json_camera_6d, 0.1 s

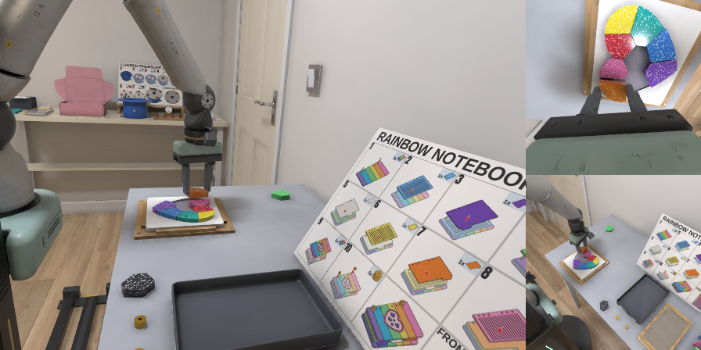R -168 33 854, -8 95 29, -83 10 -54, 46. Base. Camera 349, 8 -95 -29
{"arm": {"position": [-0.168, 0.033, 0.854], "rotation": [0.545, 0.287, -0.788, -0.834, 0.095, -0.543], "gripper": 0.046}, "base": [0.000, 0.000, 0.000]}

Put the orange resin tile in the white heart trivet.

{"arm": {"position": [-0.169, 0.034, 0.854], "rotation": [0.544, 0.287, -0.788, -0.835, 0.095, -0.542], "gripper": 0.040}, "base": [0.000, 0.000, 0.000]}
